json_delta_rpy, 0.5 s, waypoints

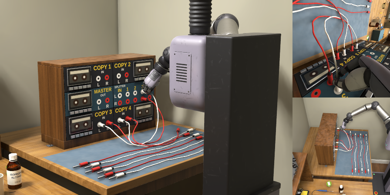R 597 -319 979, 64 -30 -71, -2 91 -41, 0, tips 12 33 104, 14 44 106, 6 36 56, -8 34 50. Base. Camera -802 1023 1334, 71 -68 -19, -69 -73 0

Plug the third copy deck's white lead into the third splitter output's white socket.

{"arm": {"position": {"x": 13.1, "y": 1.1, "z": 1.6}, "rotation": {"roll": 0.4, "pitch": -0.1, "yaw": 0.0}, "thumb": {"thumb_x": 2.8, "thumb_y": 18.6, "thumb_z": -7.4}, "index": {"index_x": 3.2, "index_y": -18.9, "index_z": -8.6}, "middle": {"middle_x": 0.0, "middle_y": 0.5, "middle_z": -2.8}, "ring": {"ring_x": 0.0, "ring_y": 1.6, "ring_z": -2.9}}, "base": {"forward": 0.1, "left": 0.0, "turn_left": 0.0}}
